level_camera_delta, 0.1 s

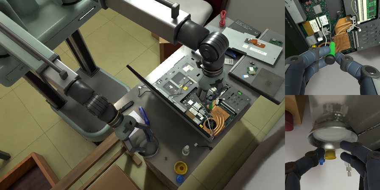R -60 784 220, 61 71 -36, 50 1 87, 26, tips 0 -22 146, 12 21 146, -12 21 147. L 182 689 354, 14 98 -12, 92 -9 38, 6, tips 0 11 145, 12 -12 146, -12 -13 147. Camera 828, -8 87 48, 100 10 0

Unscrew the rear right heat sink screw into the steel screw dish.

R500500500500500500499t500500500i500500500m500500500 L498501500511576490494t500486493i500513495m500513495
